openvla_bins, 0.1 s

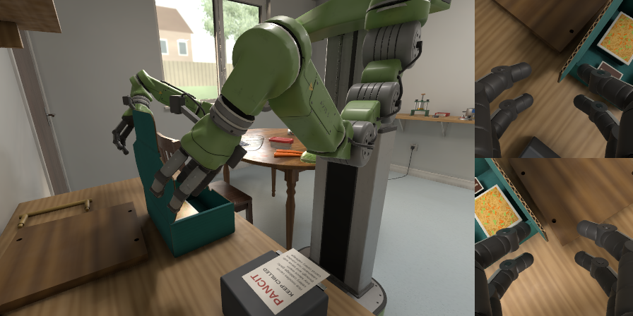R -327 -32 706, 2 93 -38, -100 3 2, 45, tips 18 -30 146, 18 31 146, -18 31 147, -18 -31 146. L -99 55 385, -56 70 44, 35 -28 89, 44, tips 18 30 147, 18 -30 147, -18 -30 147, -18 30 147. Base. Camera 352, -4 -96 -28

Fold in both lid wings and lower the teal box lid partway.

134 131 120 128 128 128 91 128 128 128 128 128 128 128 128 128 128 128 128 122 126 137 128 128 128 91 128 128 128 128 128 128 128 128 128 128 128 128 128 128 128
